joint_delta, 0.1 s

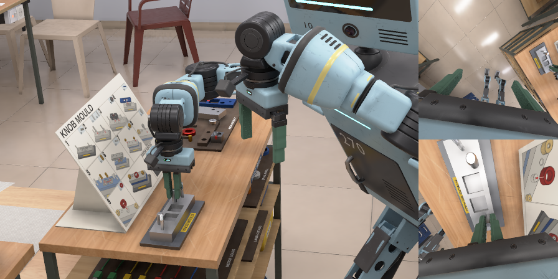R joints 111 44 -82 98 85 -94 5, 530 -230 59, 0 0 -100, 76 -65 0, 10. L joints 149 32 -85 79 -67 115 -126, 508 200 365, 0 0 -100, 0 -100 0, 110. Torso joints 388. Base. Camera 1074 1230 920, -37 -83 -42, -90 43 -5

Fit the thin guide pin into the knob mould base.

R493500498499494506499490 B500500500
